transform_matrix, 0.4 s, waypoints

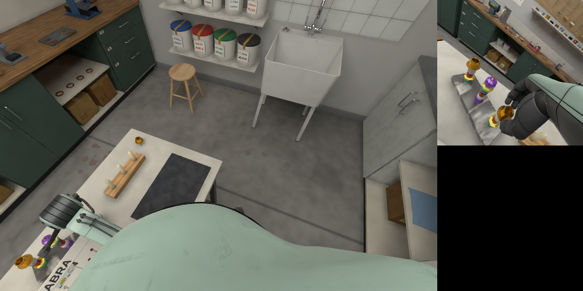R 422 412 146, 0 0 -100, 65 76 0, 36, tips 20 28 149, 31 84 150, 8 84 150, -13 49 79. Base. Camera 97 -23 878, 53 -18 -83, -32 -95 0
matrix: -0.758 0.652 0.000 0.422 0.652 0.758 -0.004 0.412 -0.002 -0.003 -1.000 0.146; gripper: 0.036; thumb: 0.020 0.028 0.149; index: 0.031 0.084 0.150; middle: 0.008 0.084 0.150; ring: -0.013 0.049 0.079
base: 0.000 0.000 0.000

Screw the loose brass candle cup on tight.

matrix: -0.993 0.116 -0.003 0.422 0.116 0.993 0.005 0.412 0.004 0.004 -1.000 0.146; middle: 0.008 0.083 0.150
